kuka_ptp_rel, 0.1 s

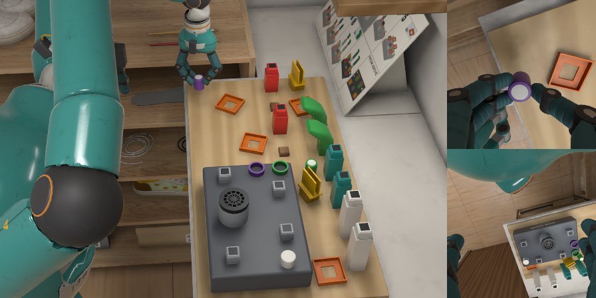R joints 154 37 -58 94 139 -106 18, 216 44 401, 0 0 -100, 0 100 0, 126, tips 0 -75 146, 12 74 147, -12 74 147. L joints 84 136 -83 119 -70 70 -8, 265 545 83, 0 1 -100, 99 -14 0, 17, tips 0 18 145, 12 -17 147, -12 -16 146. Torso joints 429. Base. Camera 495 -622 1030, -10 70 -71, 99 14 0

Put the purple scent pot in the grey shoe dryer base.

L: PTP_REL {A1 0.00, A2 -1.64, A3 3.35, A4 1.42, A5 0.22, A6 1.78, A7 4.09}
L: GRIP(1.9)
